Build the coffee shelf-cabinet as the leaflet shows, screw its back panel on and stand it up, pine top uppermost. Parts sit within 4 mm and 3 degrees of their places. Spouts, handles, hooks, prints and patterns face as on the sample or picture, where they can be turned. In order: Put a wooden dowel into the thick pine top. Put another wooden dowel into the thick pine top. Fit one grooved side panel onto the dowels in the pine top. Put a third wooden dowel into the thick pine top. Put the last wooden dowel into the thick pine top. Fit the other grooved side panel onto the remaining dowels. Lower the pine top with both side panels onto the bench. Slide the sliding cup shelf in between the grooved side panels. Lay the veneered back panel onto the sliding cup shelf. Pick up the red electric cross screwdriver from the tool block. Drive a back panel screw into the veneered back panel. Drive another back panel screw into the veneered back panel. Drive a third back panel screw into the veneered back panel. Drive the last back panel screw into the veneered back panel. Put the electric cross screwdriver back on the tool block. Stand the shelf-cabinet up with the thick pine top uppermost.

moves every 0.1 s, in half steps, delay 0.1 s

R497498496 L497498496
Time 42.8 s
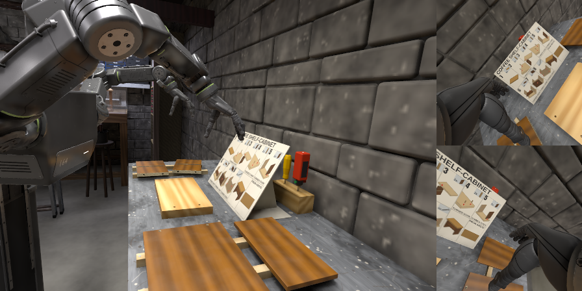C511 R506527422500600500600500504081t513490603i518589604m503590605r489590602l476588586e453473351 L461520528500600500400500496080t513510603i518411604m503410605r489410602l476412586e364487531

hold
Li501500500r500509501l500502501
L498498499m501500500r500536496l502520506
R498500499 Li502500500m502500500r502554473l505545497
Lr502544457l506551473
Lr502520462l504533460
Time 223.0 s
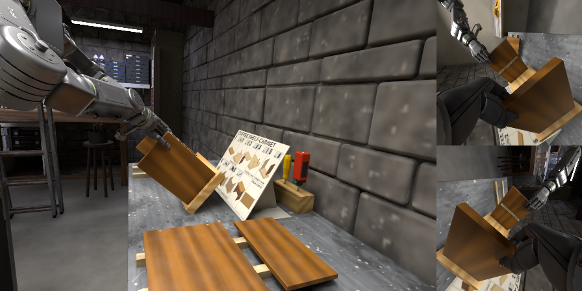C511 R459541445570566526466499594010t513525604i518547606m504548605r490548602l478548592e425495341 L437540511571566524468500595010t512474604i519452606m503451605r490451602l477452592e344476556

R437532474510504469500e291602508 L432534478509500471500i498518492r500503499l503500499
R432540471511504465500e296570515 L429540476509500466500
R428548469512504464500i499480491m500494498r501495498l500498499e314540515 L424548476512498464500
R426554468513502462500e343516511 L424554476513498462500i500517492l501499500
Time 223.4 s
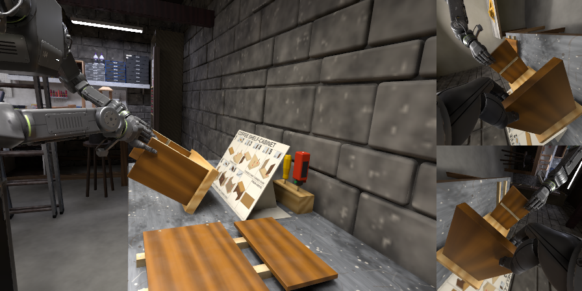C511 R449546441581551529467500594010t513525604i518547606m503548605r489548602l478548592e392513341 L427546507582551526469501595010t512475604i516452606m503452605r489451602l479451591e327488548

R434560470513502462500 L431560480515498463500
R447562477513502462500 L443562484515498463500t504467484l499499500
R467562485512502464500 L463562489513496466500
R490560493510502467500 L488560498512496468500
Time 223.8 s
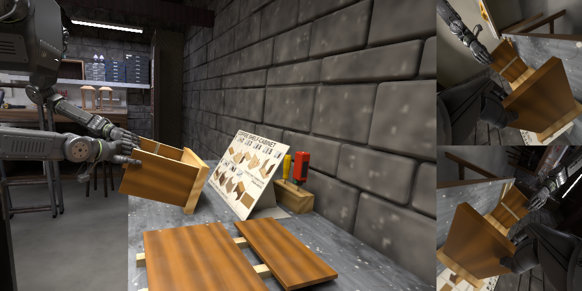C511 R438555437590529531467500594010t512526604i516548606m503549606r490549602l476549592e370515343 L415555504591529529469500595010t512474604i516451606m503451605r489450602l478449591e306504524

R517556502511502470500e532518526 L515558506510498472500t505469485i501519492r501505498l499501500
R534556509510500472500e554522531 L534556513510498472500
R540552510509500473500e564522533 L537552515509500475500
R538546509509500475500e559520538 L536548514508498477500
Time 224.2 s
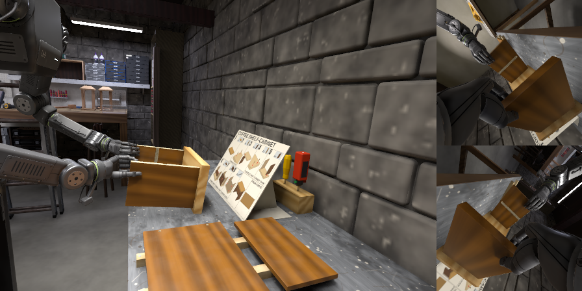C511 R440565437594510532467500595010t512526604i516548606m503549606r490549602l476549592e372518347 L417564504594510532468499595010t512473604i517451606m503450605r489450602l477450591e307514505

R525538504507502481500e548516534 L522540509506498480500i500520491l499502500
R511530501506502485500e535512527 L509532505504498484500
R499526497506500488500t505532484l500498499 L499526502505500487500
R494522495506500488500 L493524501504500488500m501511495l500503499
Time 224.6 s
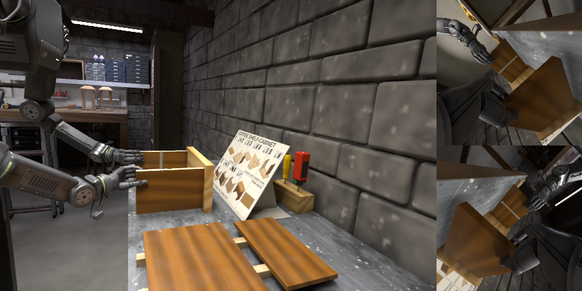C511 R443571439595498532468501595010t512526604i516548606m503549606r490549602l476549592e381521353 L421571505595498532468500595010t512473604i516451606m503450605r489450602l476450592e317521499

R496516495505500491500 L493518501503500490500
hold
hold
hold
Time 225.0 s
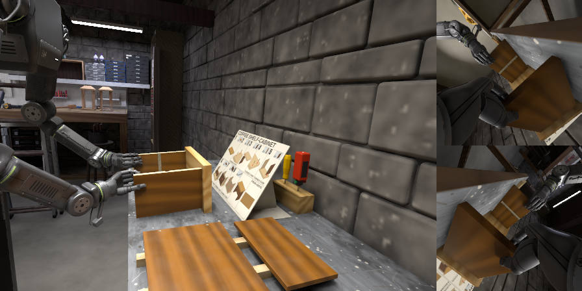C511 R442574438594493532468501595010t513526604i516548606m503549606r490549602l476549591e382522356 L419574505595493531468499595010t512473604i516451606m504450605r489450602l475451591e320522497

R501498498t504530486i500481491e508498497 L502498501t503472488i500518493m500509496r500504499l501502500
R499498497t502514496i500491497m500497499r500498499l500499500e509498496 L498498499t501486496i500508497m500504498r500502499l501501500
R497498496t500499500i499500500m500501500r500501500l500501500e509498496 L499498497t500501500i501500500m500499500r500499500l500499500
Ri498501500r500501500 Li502499500
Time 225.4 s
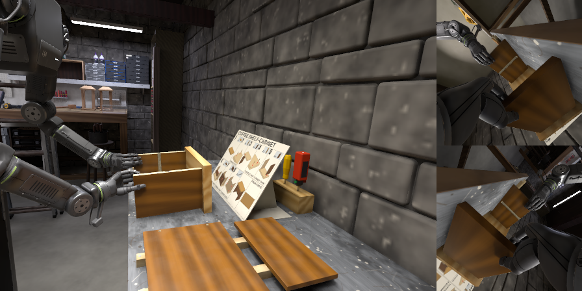C511 R442574438594493532468500595011t513525604i518549607m503549606r489549602l476549591e383522355 L419574504595493532468499595011t512474604i515451606m504450605r489450602l476451592e320522496

R499498497t500499500i499501500m500502500r500502500l500502500 Lt500501500i501498500m500498500r500498500l500498500
Rt500498500i499502500m500502500r500502500l500503500 Lt500501500i500498500m500498500r500497500l500497500
Rt500496499i499503499m500504499r500504500l500504500 Lt500503500i500496500m500496500r500496500l499496500
Rt500492500i500510498m500508499r500508500l500509500 Lt500508499i500490499m500491500r500491500l499489500
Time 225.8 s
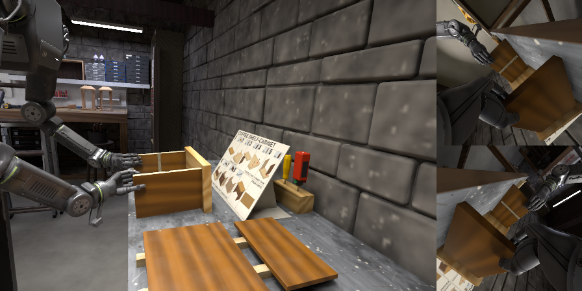C511 R442574438594493532468500595016t513523604i516552607m503552606r489552603l476552591e383522355 L419574504595493532468500595016t513476605i516448606m504448605r489447602l476448591e320522496

Rt500489500i501515498m500512499r500511500l500514500 Lt500512500i501486500m500487500r501491500l500486500
R498500499t500486500i501517499m500516500r500514500l499516501 L496500500t500515500i501484500m500484500r501488500l501482500
R487500495t500487500i501514500m500514500r500511500l501515500 L484500496t500512500i501487500m500486500r500486500l501486500
R471500491t500492500i501508500r500511499l502508500e498494486 L471502491l502492500
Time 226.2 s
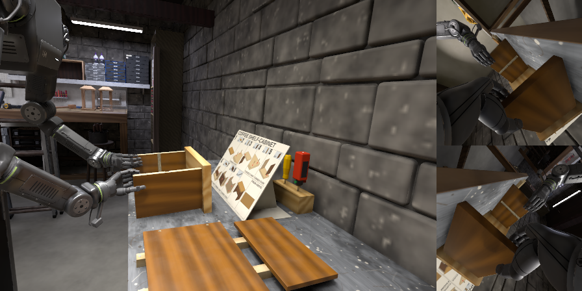C511 R442574438594493532468500595045t513510604i516568605m503567605r489566603l475568592e383522355 L419574504595493532468500595045t513490605i517432606m504432605r490435602l475430592e320522496

R456502486e497492480 L456502486
R447502481l501501500e498490478 L448502482l501499500
R448504482l500502500e497492480 L448502482r500499500
R456502484e499492484 L458502485
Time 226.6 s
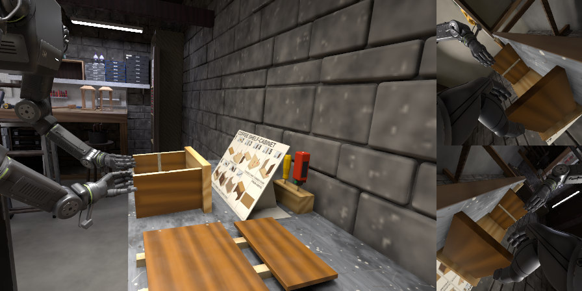C511 R434574435594493532468500595056t513505604i517574605m503573605r489574602l477574592e383520352 L412574502595493532468500595055t513495604i517427606m504426605r489427602l477425592e316521495

R473502491e501496489 L473502491
hold
hold
hold
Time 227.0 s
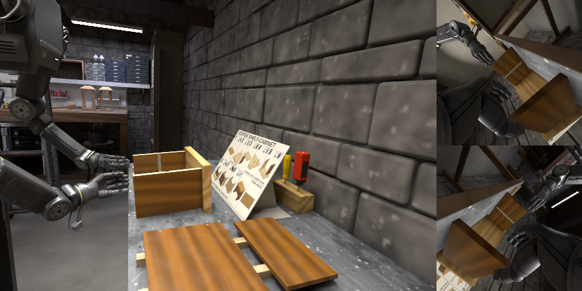C511 R430575434594493532468500595056t513505604i517574605m503573605r489574602l478574592e383519350 L407574500595493532468500595056t513495604i517427606m504426605r489426602l477425592e312519493

hold
hold
L500500500
R499502502 L502502501
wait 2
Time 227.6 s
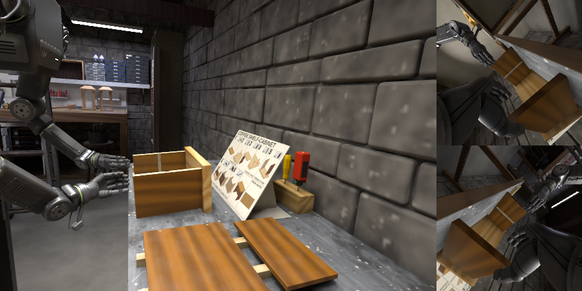C511 R430575434594493532468500595056t513505604i517574605m503573605r489574602l478574592e383520350 L407575501595493532468500595056t513495604i517427606m504426605r489426602l477425592e312520493

hold
R499502479494498503500 L491494500510498503500
R499504454486496506500 L483490502520498508500
R499508420474494511500 L471482508538500513500
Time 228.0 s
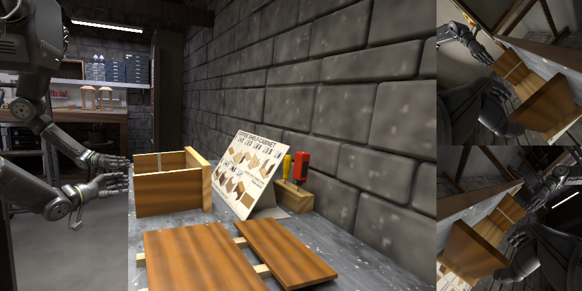C511 R430575432594494533467501595056t513505604i517574605m503573605r489574602l478574592e383519350 L407574501594493532468497595056t513495604i517427606m504426605r489426602l477425592e312519493

R502508397464492517500 L466476514550502517500
R515506381454490523500 L467472524560504520500
R531504376448488527500 L474468536565506523500
R554498379441488530500 L484464548567510524500
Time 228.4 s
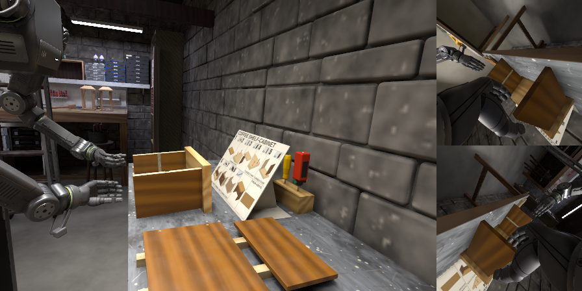C511 R431577415592512537462518590056t513505604i517574605m503573605r489574602l478574592e385510335 L402571503596494529471466589056t513495604i517427606m504426605r489426602l477425592e302514495

R574494390439486531500 L494462555566514525500m499500500
R591488403438486533500 L503460563564516524500
R603486416438486533500 L513460566561520525500
R611484425439488531500 L524458567559524524500
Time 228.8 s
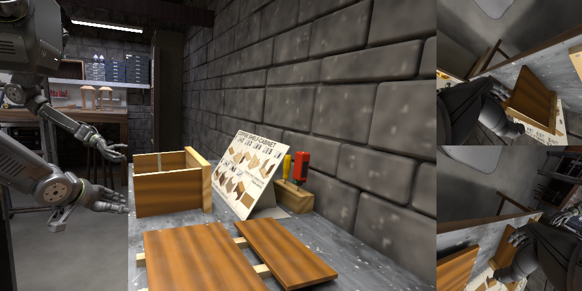C511 R443577396584542534449541576056t513505604i517574605m503573605r489574602l478574592e395493322 L401564512598499519486430570056t513495604i517427606m503426605r489426602l477425592e296504510

R614486429440488529500 L531456561557528525500
R613488431442490528500 L537456558555530524500
R607492434447490529500 L536456561552528525500e648358649
R600494435450490526500 L532458564551528527500e616382592
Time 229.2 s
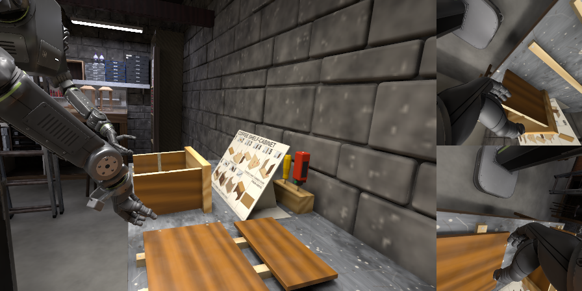C511 R462576383573566520436554554056t513505604i517574605m503573605r489574602l478574592e413481322 L407557521600509503507410544056t513495604i517427606m503426605r489426602l477425592e311484544

R591498435453490525500 L529460556546528529500e575414551
R584502431454490523500 L533458544544532528500
R579506426454490523500 L542458531540534528500
R575510426457490522500 L548460521537536528500
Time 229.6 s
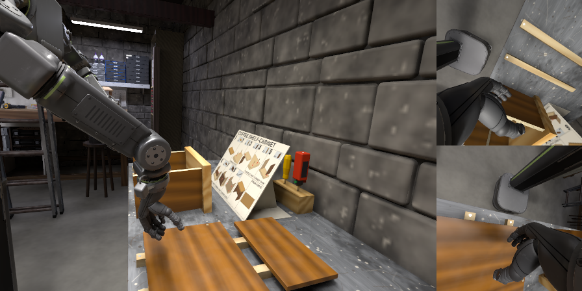C511 R478576371561579504425556534056t513505604i517574605m503573605r489574602l478574592e422482329 L413551531596526492527405514056t513495604i517427606m503426605r489426602l477425592e327467557

R561512435463492519500 L544466507527532526500
R542512450473494513500 L533472502519526519500
R520508470 L519482499511516510500
R505504487492500503500
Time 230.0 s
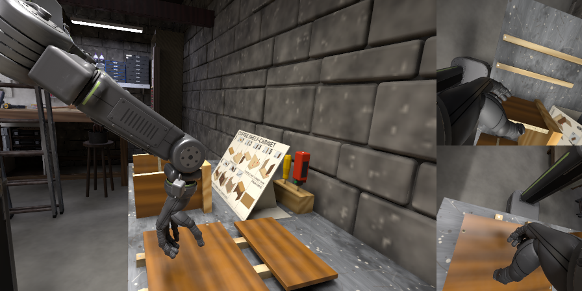C511 R488578360552585490417553519056t513505604i517574605m503573605r489574602l478574592e430485338 L420546533589541481541409492056t513495604i517427606m503426605r489426602l477425592e333465558

L499496497
hold
hold
hold
